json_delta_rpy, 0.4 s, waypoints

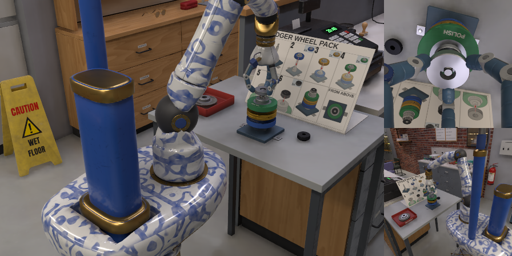R 490 20 164, 0 -1 -100, 31 95 -1, 48, tips 0 -32 146, 27 17 146, -27 17 146. Base. Camera -687 -736 726, 66 60 -45, 67 -74 -2

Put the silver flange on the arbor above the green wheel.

{"arm": {"position": {"x": -0.5, "y": -0.2, "z": -19.1}, "rotation": {"roll": 0.0, "pitch": -0.1, "yaw": 0.0}, "grip": 0.23, "thumb": {"thumb_x": 0.0, "thumb_y": 14.4, "thumb_z": -4.8}, "index": {"index_x": -17.2, "index_y": -11.1, "index_z": -7.0}, "middle": {"middle_x": 17.3, "middle_y": -9.3, "middle_z": -6.3}}, "base": {"forward": 0.1, "left": 0.0, "turn_left": 0.0}}
